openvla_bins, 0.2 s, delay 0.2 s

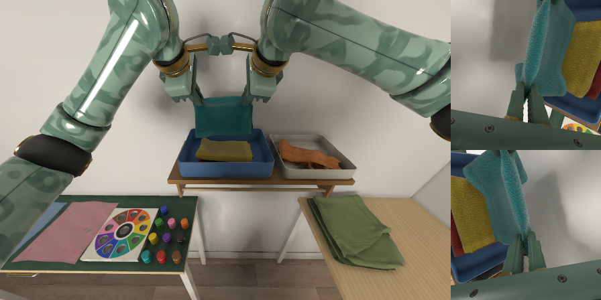R 57 -142 417, -19 24 95, 1 -97 25, 8. L -75 -142 421, 20 26 94, -1 96 -26, 8. Base. Head 0 34. Camera 1487, 0 -82 -57

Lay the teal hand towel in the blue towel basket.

128 123 144 131 129 129 10 127 124 145 133 128 129 11 128 128 128 128 128
